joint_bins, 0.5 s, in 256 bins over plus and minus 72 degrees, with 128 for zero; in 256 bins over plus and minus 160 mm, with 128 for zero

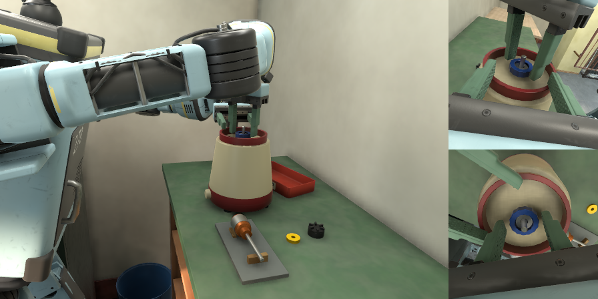R joints 115 4 -89 74 -80 94 -151, 480 38 201, 0 0 -100, 68 -73 0, 52. L joints 75 46 -62 94 -35 55 -75, 482 82 205, -8 -99 -15, -100 8 0, 76. Torso joints 490. Base. Camera 221 -727 399, 25 92 -30, 97 -25 3

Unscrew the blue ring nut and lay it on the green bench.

133 128 122 129 133 124 212 120 129 128 128 129 128 128 129 176 127 128 128 128
